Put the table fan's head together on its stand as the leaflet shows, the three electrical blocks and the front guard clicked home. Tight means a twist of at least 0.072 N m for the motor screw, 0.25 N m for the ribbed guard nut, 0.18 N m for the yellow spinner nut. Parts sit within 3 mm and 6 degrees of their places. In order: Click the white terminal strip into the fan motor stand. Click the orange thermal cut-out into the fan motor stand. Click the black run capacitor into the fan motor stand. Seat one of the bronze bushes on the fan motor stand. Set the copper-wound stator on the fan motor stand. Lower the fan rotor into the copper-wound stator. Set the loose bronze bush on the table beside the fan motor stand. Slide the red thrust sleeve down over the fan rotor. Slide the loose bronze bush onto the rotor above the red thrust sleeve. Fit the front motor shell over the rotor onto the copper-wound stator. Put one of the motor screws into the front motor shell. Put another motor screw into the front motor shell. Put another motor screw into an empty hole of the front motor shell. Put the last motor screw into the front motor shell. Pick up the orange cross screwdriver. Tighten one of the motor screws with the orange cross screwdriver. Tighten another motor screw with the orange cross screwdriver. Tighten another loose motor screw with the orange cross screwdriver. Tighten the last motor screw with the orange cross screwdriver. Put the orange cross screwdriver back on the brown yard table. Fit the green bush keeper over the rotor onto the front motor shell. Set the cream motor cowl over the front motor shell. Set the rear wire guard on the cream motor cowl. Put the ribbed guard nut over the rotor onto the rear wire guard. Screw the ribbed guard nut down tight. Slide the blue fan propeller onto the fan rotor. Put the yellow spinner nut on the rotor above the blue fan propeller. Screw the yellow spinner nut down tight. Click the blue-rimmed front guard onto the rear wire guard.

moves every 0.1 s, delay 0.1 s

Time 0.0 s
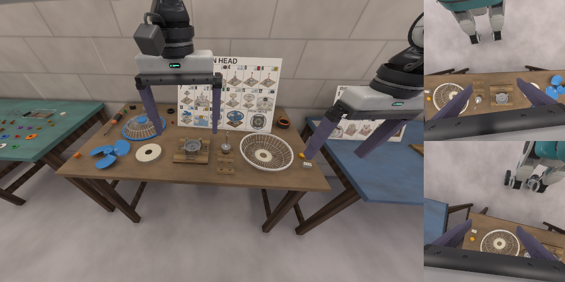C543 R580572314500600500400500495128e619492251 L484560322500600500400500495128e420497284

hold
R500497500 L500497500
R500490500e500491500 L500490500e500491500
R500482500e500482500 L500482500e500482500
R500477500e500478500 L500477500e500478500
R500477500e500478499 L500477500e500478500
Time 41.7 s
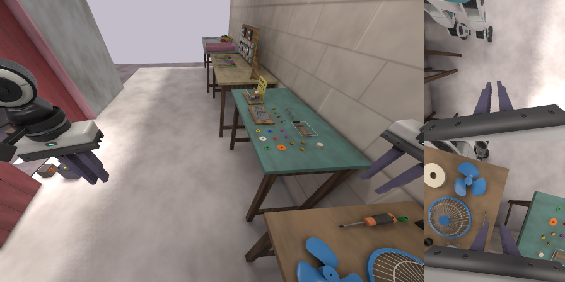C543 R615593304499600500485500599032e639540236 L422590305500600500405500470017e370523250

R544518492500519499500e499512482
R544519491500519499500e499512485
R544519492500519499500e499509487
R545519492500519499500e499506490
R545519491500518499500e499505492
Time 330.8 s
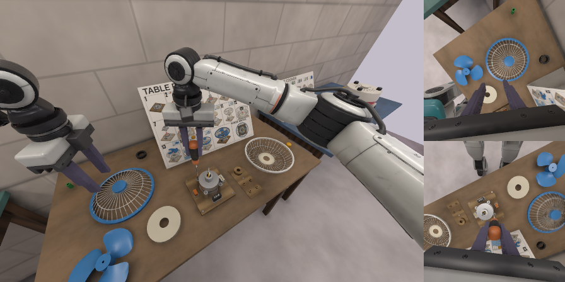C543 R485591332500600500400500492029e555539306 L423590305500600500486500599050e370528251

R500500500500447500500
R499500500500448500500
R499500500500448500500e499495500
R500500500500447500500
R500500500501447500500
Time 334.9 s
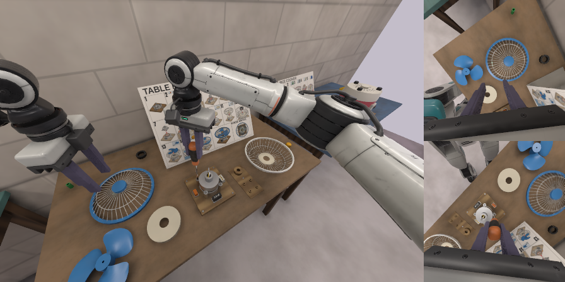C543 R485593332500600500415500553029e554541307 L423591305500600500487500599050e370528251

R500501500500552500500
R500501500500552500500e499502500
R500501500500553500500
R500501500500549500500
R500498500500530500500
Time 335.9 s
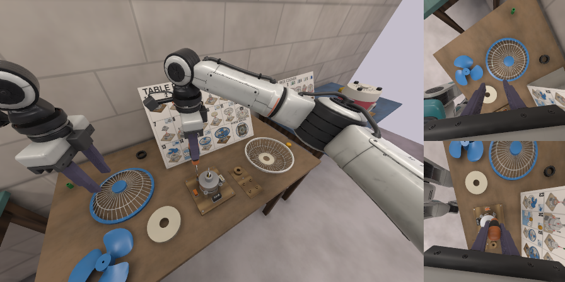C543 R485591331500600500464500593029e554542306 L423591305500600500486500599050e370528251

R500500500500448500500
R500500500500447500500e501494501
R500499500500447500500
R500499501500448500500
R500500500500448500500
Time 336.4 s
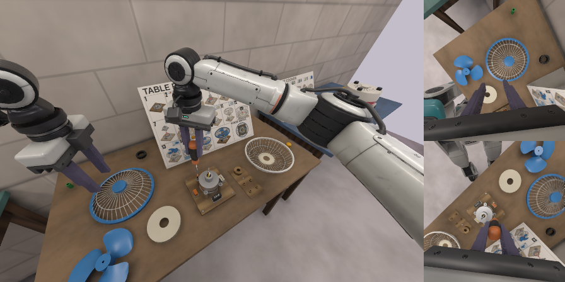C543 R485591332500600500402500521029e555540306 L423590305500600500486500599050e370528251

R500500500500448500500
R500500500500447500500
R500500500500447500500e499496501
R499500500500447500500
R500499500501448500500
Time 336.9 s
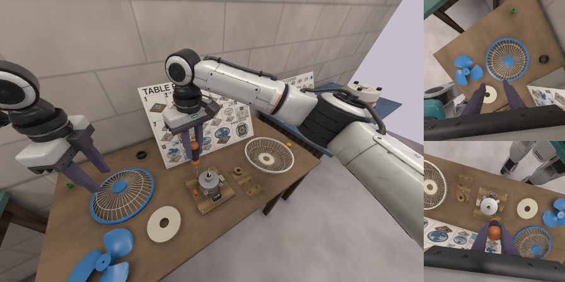C543 R485592332500600500429499430029e555540306 L423591305500600500487500599050e370528251

R500500500501448500500
R500500500500448500500
R499500500500447500500e499496500 Le500500499
R499499499500447500500
R500499500500448500500
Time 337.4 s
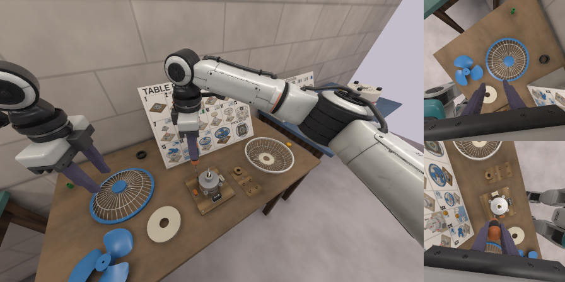C543 R485591332500600500519500402029e555538306 L423590305501600500486500599050e370527251

R500499500500448500500
R500500500501447500500
R500500499501447500500e502497500
R501500499500448500500
R500500500500451500500
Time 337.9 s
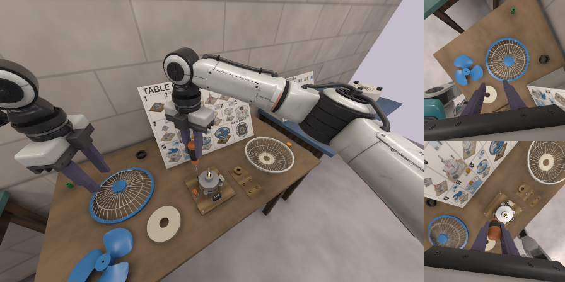C543 R485591331500600500593500462029e555538306 L423590305500600500487500599050e370527251

R500502500500469500500
R500503500
R500504500
R500503500
R500502500500500500500
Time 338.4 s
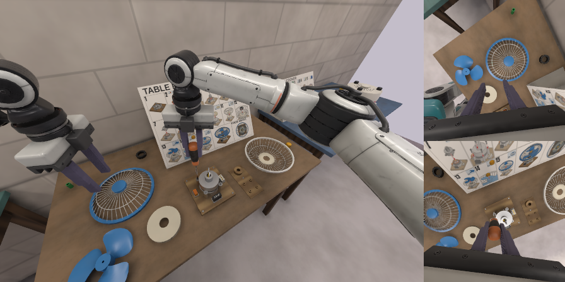C543 R485593331500600500600500498029e555538307 L423590305500600500487500599050e370527251

hold
hold
R500501500500521500500
R500501501500541500500e500499500
R500501501500548500500 Le500503501
R500501501500549500500
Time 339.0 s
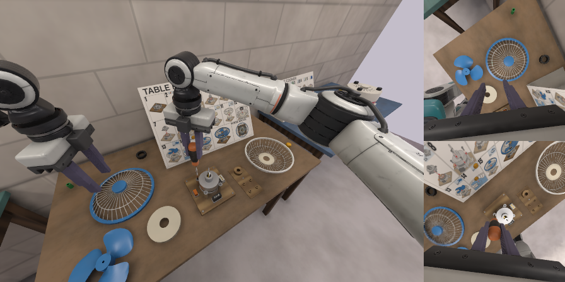C543 R485593331500600500592500461029e555539307 L423591305500600500487500599050e370527251

R500501500500548500500
R500501500500548500500e500500500
R500501500500549500500
R500501501500550500500
R500501501500550500500
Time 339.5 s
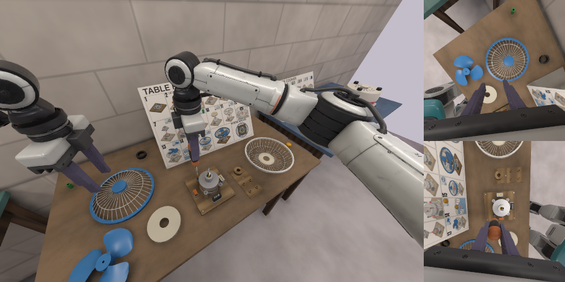C543 R485593332500600500526500403029e555539307 L423591305500600500486500599050e370528251

R500501501500547500500e501501500
R500501500500530500500
R500501500500512500500
hold
hold
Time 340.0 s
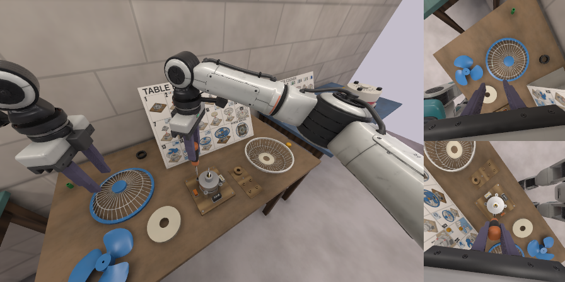C543 R485593332500600500474500403029e555540307 L423591305500600500486500599050e370528251

R500489500498505501500 L517496504501501495500
R501478498495509502500 L534492507501502489500
R503469493489519505500e505484500 L546488509502502484500
R505461486484528508500e515481500 L552485508503502482500
R508475484483531511500e528498501 L554484509502502481500
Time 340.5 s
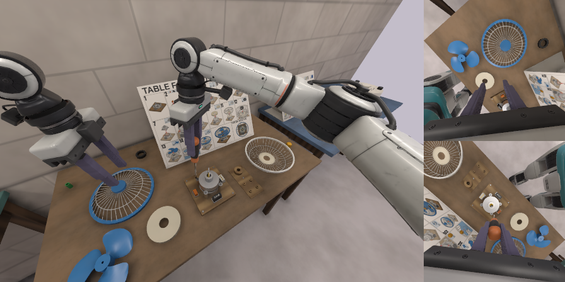C543 R486585330494599490455488412029e556537306 L438586308518598502489500599050e371527254

R509487487484532513500 L555486513501502481500
R511490487485532515500 L555486513501502481500
R511489485487531516500 L554484510502502480500e507502513
R510489486489531518500 L553483509502501480500
R510490488491531519500e559530476 L550485510501501482500
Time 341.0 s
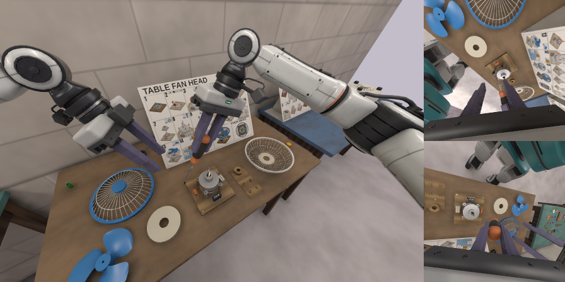C543 R491577322457588478423452458029e579543305 L467578314551586503493500600050e376528263

R511491491493530518500e557528470 L541488508501502485500
R511491492495527517500e549522468 L530490506501501489500
R506494494498516510500 L515494503501500494500
R502498498499505503500 L505498501
L499500501500500499500
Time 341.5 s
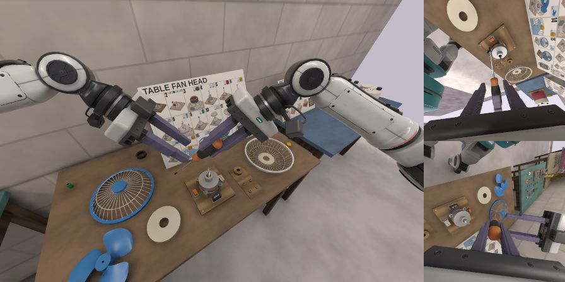C543 R496573318429571497429429497029e606555291 L484573318567574504495500600050e379530269

L499501500
hold
hold
hold
L509509500
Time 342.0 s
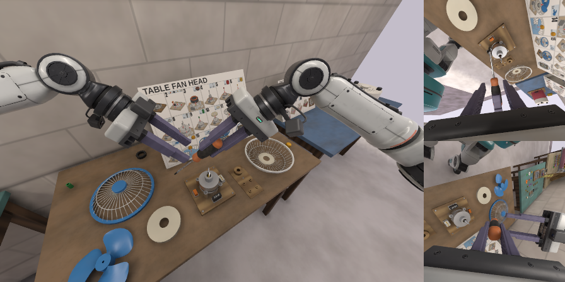C543 R496573318430571496429429497029e606555291 L484573318567574503495500600050e379531269

L517518500500500501500
L519520500500500502500
L515516500500500502500
L508509500
hold
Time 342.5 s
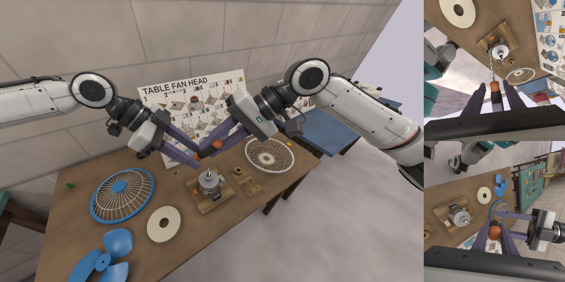C543 R496573318430571496429430497029e606555291 L491581318566575503495500600050e384532274

hold
L500500500500500500460
L500500500500500500460
L500500500500500500460
L500500500500500500460
L500500500500500500473
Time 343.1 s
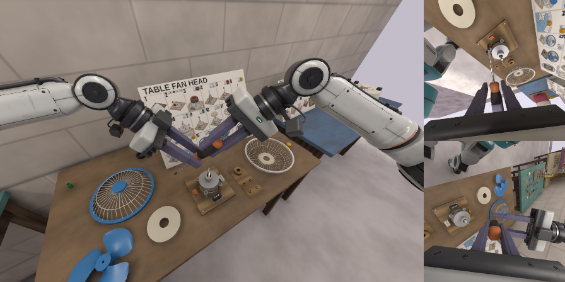C543 R496573318430571496429430497029e606555291 L491582318566575503495500600027e384532275

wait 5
R500499500500500500524
hold
hold
hold
R500500500
hold
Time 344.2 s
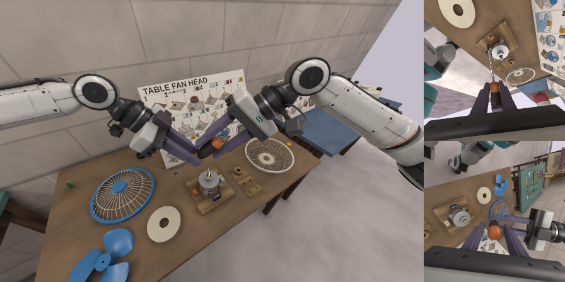C543 R496573318430571496429430497053e606555291 L491582318566575503495500600026e384532275

hold
hold
R510490501 L485506499500493503500
R521480501 L468513498499486507500e484490479
R528472501 L456517497498480510500
R531471500 L449520497497477512500
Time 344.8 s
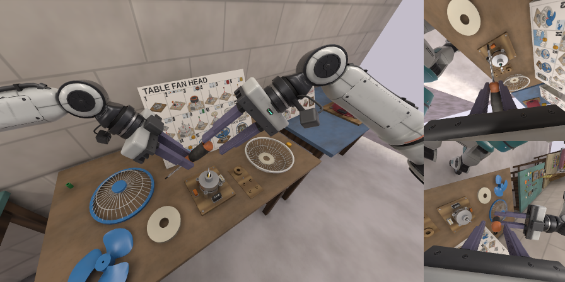C543 R502567319430571496429429497053e608553290 L482585317559580511481500598026e380530270

R533480500501502495500 L446523496496476512500
R534493499500503490500 L446523496495476511500
R539506497500504487500 L446522495494476511500
R544517497500505485500 L446521494493476511500e491500480
R546524495499506483500 L447521493491476510500
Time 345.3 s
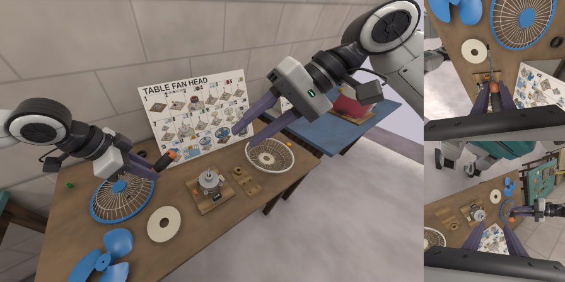C543 R522562318441581500419441500053e616546285 L453598315533591525439500579026e371531255

R546526494499506483500 L447521493491476509500
R545526495499506483500 L446522493490476508500
R546527494498506483500 L447521492490476507500
R546527494497506483500e510496486 L448521491489476507500
R546526494497505483500e509496487 L448521490488476506500
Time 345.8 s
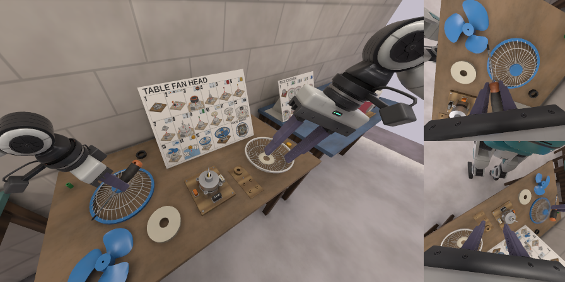C543 R547577316469595504406469511053e624544276 L424609310509598517410501544026e367534245

R546525494497505484500 L449521490488476504500
R544524494497506484500 L449520490489476503500
R538520494497505486500 L450519492493477502500
R529516495498503489500 L451520493497476501500
R516509497499502494500 L451520493500476501500
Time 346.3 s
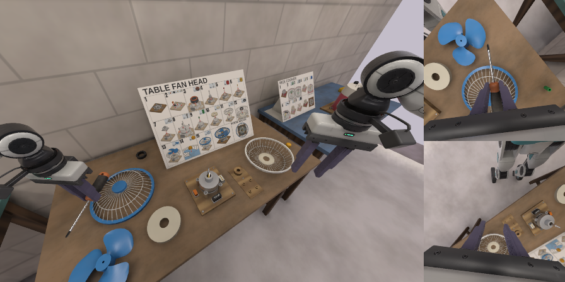C543 R570590313496600500402496522053e628544269 L396621305501600500400501500026e365537239

L450519494500476501500
L451520494500476500500
L453523494500477500500
L459528495501478501500
R500500500 L469531496501480501500
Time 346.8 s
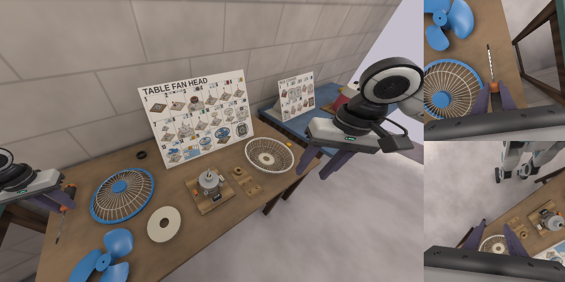C543 R572591312500600500403500523053e629545268 L370633301501600500410501456026e364540231

L483527498500487501500
L494521500500495501500
L500511501
hold
hold
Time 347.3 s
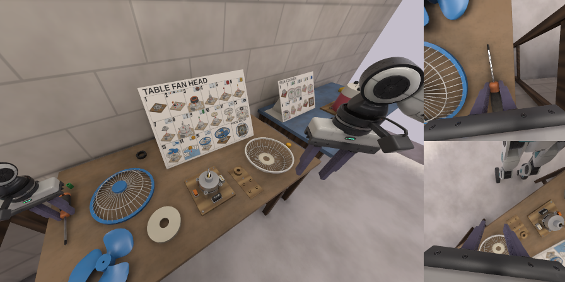C543 R572591312500600500403500523053e629545267 L363644300500600500418500442026e364542233

hold
hold
hold
L500500500500499500510
L500500500500499500509
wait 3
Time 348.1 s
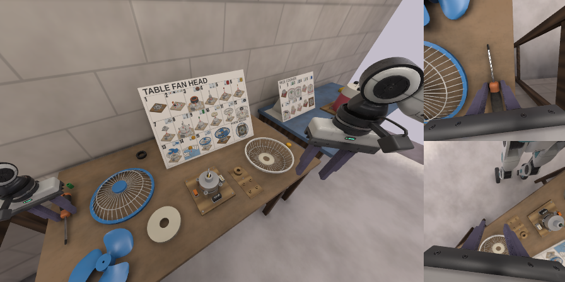C543 R572591312500600500403500523053e629545268 L364644300500600500419500442036e364542233

hold
hold
hold
L500485500
L499470501
L497467505500499500500
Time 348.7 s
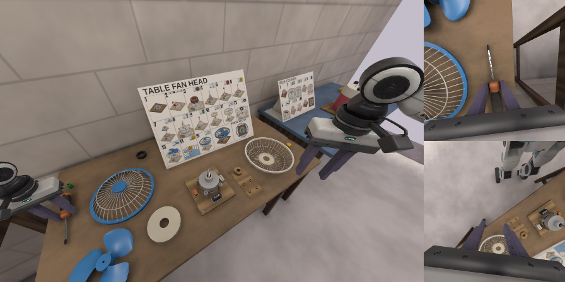C543 R572591312500600500403500523053e629545267 L364642300500600500419500442035e364542232

L494473510500497500497
Re501500500 L487479520500496500500e502493516
L481484530500495500500
L476489539500494500500
L475494542500493500500
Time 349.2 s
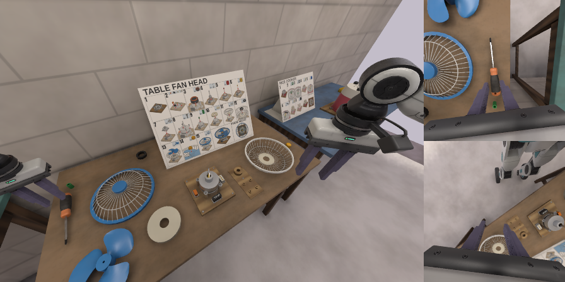C543 R572591312500600500403500523053e629545268 L358628309500600500422500437032e365539237

L477499539500494500500
L481505531500495501500
L487512520501497501500
L493517511501498501500e509505518
L497512505e505503509
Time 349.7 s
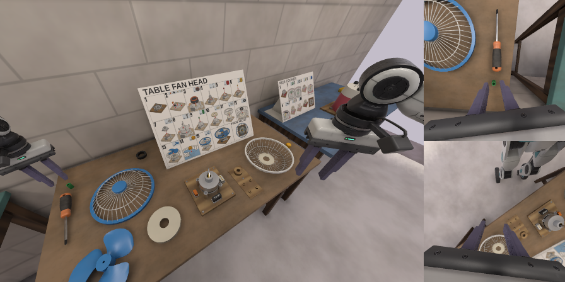C543 R572591312500600500403500523053e629545267 L347630327501600500429501429032e373541261

hold
hold
L499500499
hold
hold
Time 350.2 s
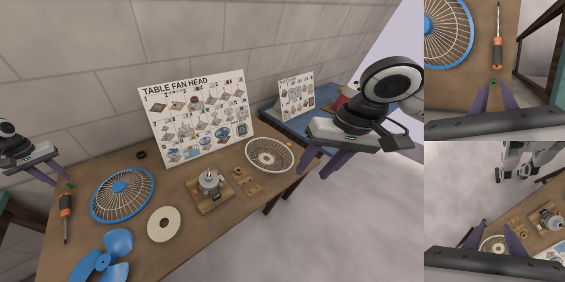C543 R572591312500600500403500523053e629545268 L346631327500600500430500429032e374541261

hold
L500510502
L499520504
L499521504
L500516502
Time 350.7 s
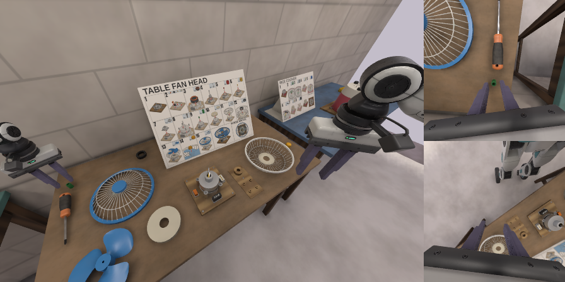C543 R572591312500600500403500523053e629545268 L346637328500600500430500429032e375544263

L500508500
hold
L500500500
L500500500500499500468
hold
hold
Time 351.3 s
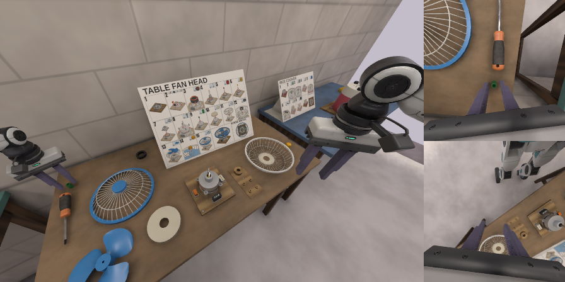C543 R572591312500600500403500523053e629545268 L346640329500600500430500429032e376546265

hold
hold
hold
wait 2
L505486500500504500500
L513473500500507500500
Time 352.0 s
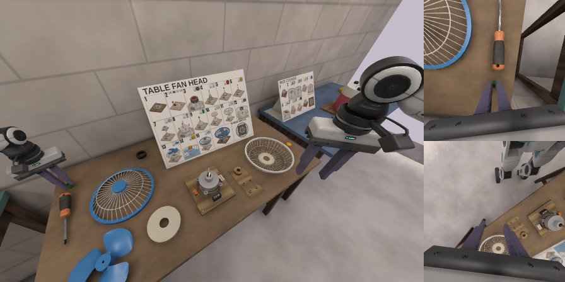C543 R572591312500600500403500523053e629545268 L346639328500600500430500429013e376546265

L528471499500510500500
Re500501500 L542476499500513500500e491481485
L549481499499515500500e495484489
Re500497500 L552484499499515499500e498489495
L552486499499515499500
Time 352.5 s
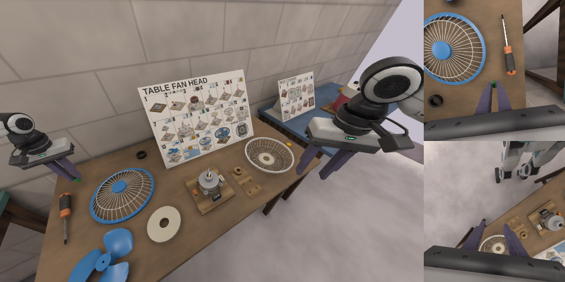C543 R572591312500600500403500523053e629544268 L369625329499600500414500449013e371536257

L551486499500515499500
L552486499500515499500
L552485500500515499500
L552485500499515500500e507490511
L552486499499515500500e510489516
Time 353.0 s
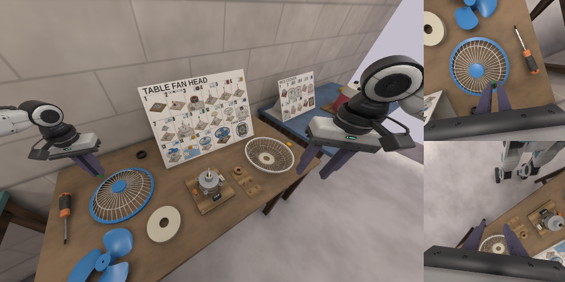C543 R572590312500600500403500523053e629544268 L397617329499600500403499476013e373532259

L551486499499515499500e511489516
L551486499500515499500
L551485499500514499500
L552485500500514499500
L552486500500515500500
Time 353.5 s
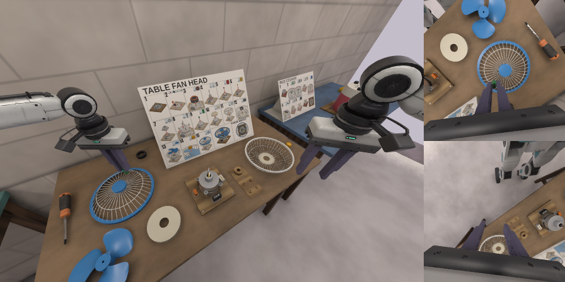C543 R572591312500600500403500523053e629544268 L422610329500600500400500501013e379528267

L551486499500515500500e524488524
L551485499500515499500
L551485499500515499500
L551486500499515500500
L552486500499514500500e534492523
